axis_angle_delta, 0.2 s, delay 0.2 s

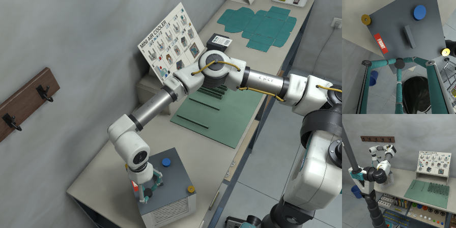R 487 216 256, 0 0 -100, -100 6 0, 26, tips 0 -17 199, 18 10 199, -18 11 199. Base. Camera 146 506 1217, 36 -52 -78, -87 -49 -7

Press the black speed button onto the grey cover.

position: 0.0 -0.1 -1.0; rotation: 0.45 -0.82 0.34 0.2; gripper: 1.1; thumb: 0.0 1.3 -0.4; index: -1.7 -1.1 -0.6; middle: 1.7 -1.0 -0.6
base: 0.0 0.0 0.0
